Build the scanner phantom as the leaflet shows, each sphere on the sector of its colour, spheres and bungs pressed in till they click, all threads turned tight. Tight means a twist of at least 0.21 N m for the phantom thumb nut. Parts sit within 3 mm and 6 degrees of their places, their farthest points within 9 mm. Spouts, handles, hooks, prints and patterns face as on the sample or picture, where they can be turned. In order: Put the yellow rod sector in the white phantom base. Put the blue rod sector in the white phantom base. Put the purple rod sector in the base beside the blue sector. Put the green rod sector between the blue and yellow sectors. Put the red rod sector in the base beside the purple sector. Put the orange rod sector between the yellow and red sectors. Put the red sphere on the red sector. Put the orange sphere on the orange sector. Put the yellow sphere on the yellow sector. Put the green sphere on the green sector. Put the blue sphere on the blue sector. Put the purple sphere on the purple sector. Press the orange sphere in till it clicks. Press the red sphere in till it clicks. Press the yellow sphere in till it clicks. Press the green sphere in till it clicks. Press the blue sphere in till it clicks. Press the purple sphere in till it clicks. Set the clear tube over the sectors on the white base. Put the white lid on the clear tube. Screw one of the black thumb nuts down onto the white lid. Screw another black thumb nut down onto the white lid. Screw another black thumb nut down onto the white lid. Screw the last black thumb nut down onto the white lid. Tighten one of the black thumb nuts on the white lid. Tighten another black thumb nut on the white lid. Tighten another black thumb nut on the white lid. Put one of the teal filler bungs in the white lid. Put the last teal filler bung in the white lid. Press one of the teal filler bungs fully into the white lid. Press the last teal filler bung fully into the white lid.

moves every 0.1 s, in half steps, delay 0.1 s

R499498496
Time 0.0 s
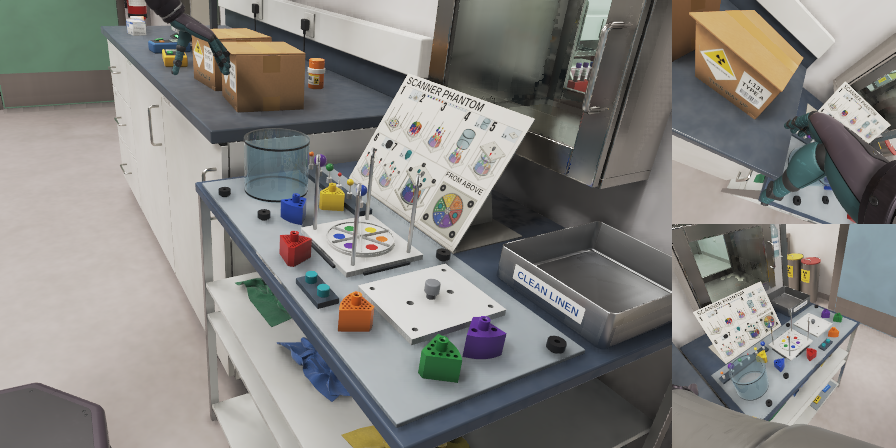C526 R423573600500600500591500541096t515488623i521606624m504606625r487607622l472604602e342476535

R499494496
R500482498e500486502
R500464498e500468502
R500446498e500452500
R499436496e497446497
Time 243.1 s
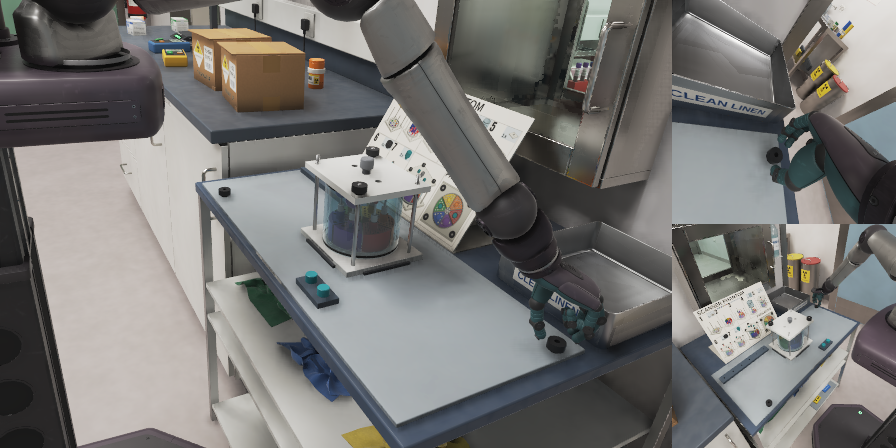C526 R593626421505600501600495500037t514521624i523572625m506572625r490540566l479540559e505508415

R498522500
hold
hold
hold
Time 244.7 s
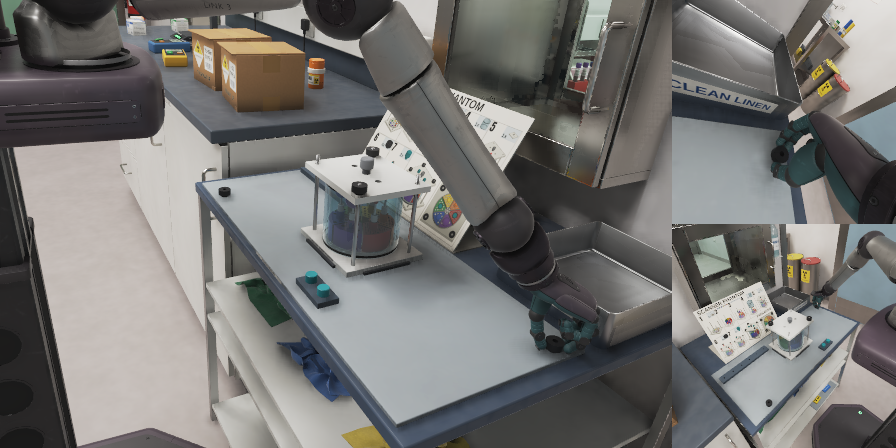C526 R593629421505600501600495500023t515526625i524564626m506563626r490540566l479540559e505512414

Rt500505499i500498499m500498499
Rt501511497i499497498m500496498r500500498l500500498
Rt501513497m500495498r500500497
Ri499495498l500500497
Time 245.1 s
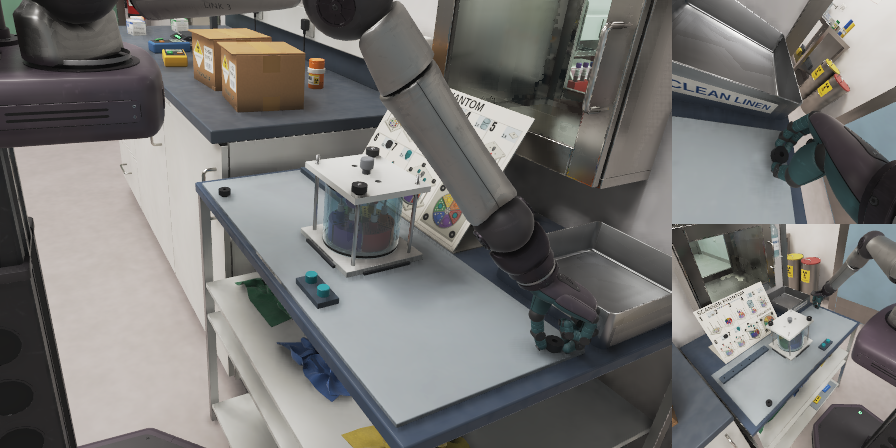C526 R593629421505600501600495500021t515527624i524563626m506562625r490540565l479540558e505512414

R498486500500498500500i499494498m500495498r500500497
R498466500500496500500r500500497l501500498
R498440500500486500500r500500497l501501498
R496420501500472500500t501512497m499494498r500500497l500501498
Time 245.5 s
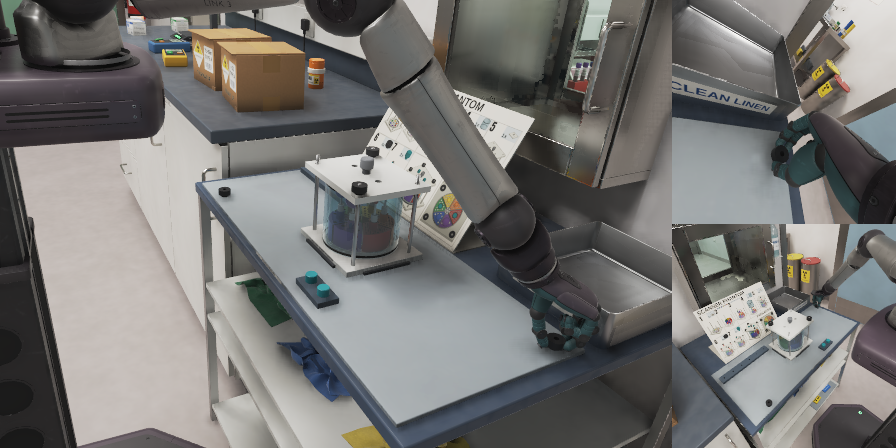C526 R593626421505600501600495502020t515527624i524563625m507562625r491540561l479540555e505507414

R488410511500456500500l500500498
R472408533502440500500t502512497i499494498r499501497l500500498e481428480
R454418559502430500500t502514497i499493498m500494498l500501498e480432482
R438432579500426500500t502515496i499492498e481438488
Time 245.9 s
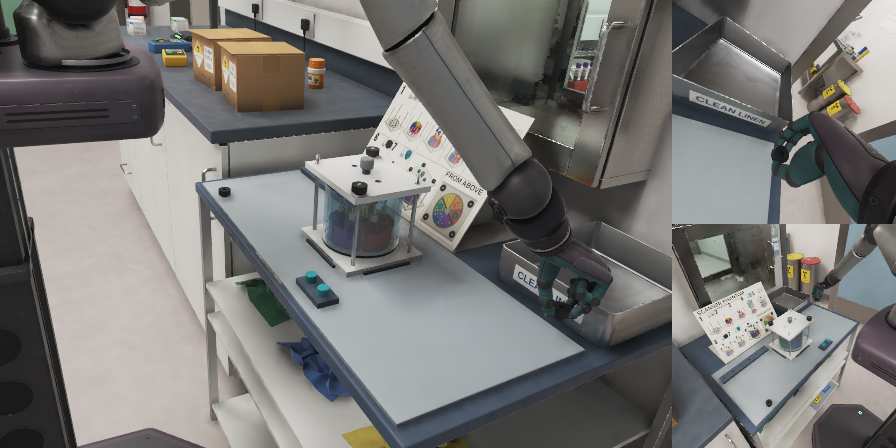C526 R590611424505600502595495530020t515527624i524563625m506561625r490540558l479540553e502494410

R429444594500426502500r500501499l500501499
R426448601500426502500m500493497r500502499
R426450601500426502500
R426450601500426502500
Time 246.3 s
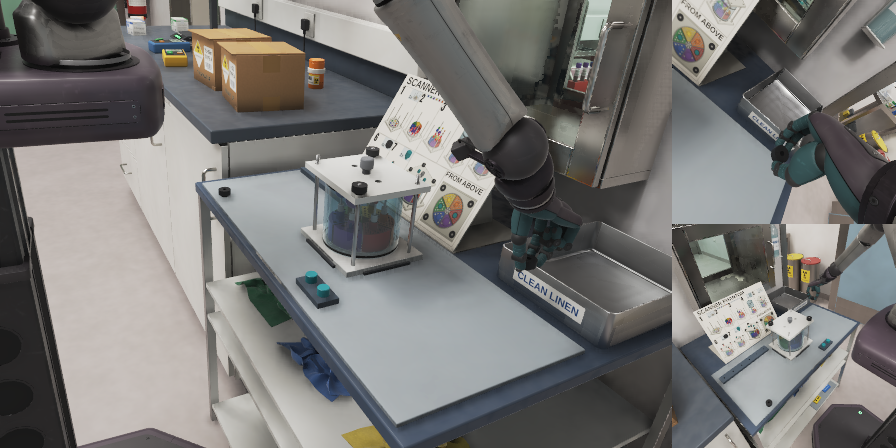C526 R578600440503600504572495569020t515528624i524563625m506561625r490542556l478542551e499485411

R426450601500426502500
R425450603502426502500
R425452603500426502500
R426452601500426502500
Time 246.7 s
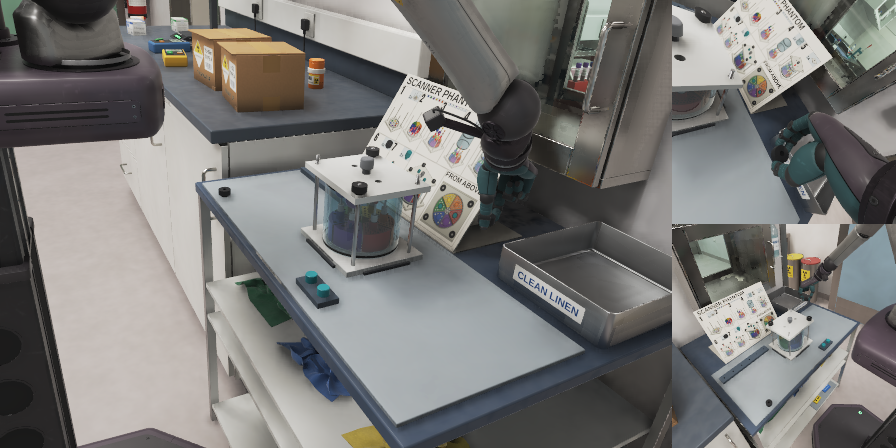C526 R565592458501600505534495594020t515528624i524563625m506561625r490542556l478542551e498478416

R428452600500426502500e503476559
R430452598500428502500
R434456589500436502500
R443462576500444502500
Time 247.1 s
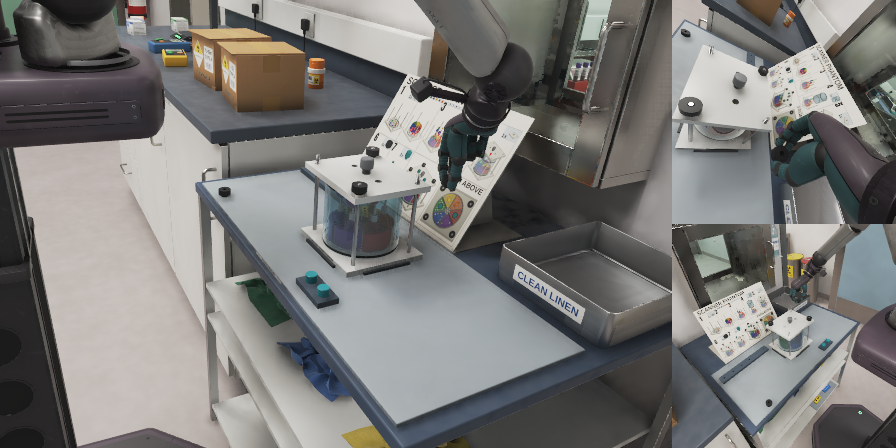C526 R552583475498600504489495599020t515528624i524563625m506561625r490542556l478542551e498473426

R456474559500458500500
R470486541500470500500
R481496523500482500500
hold
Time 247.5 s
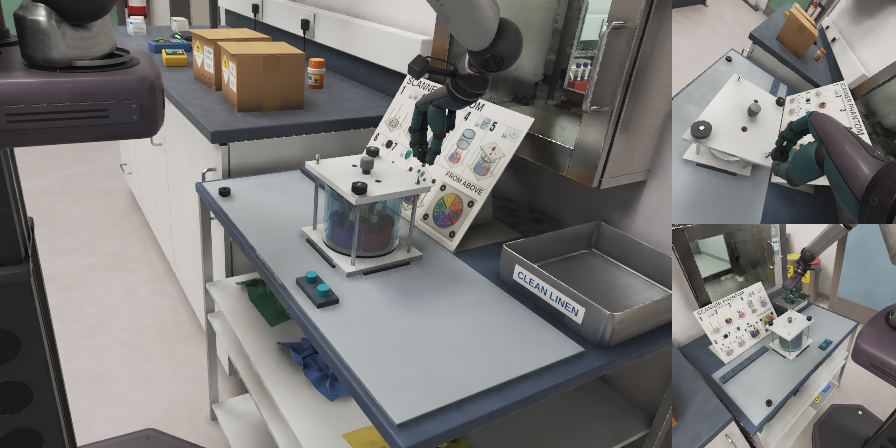C526 R545579485497600503465496593020t515528624i524563625m506561625r490542556l478542551e498472431

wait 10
R498500498
hold
hold
R500512500
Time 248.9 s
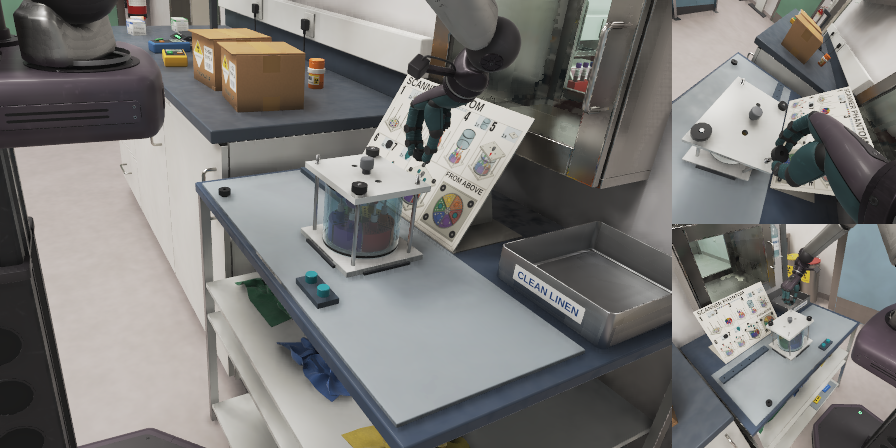C526 R544579486497600504463496593020t515528624i524563625m506561625r490542556l478542551e498472431

R500524502
R500532502
R498530502
R498526500
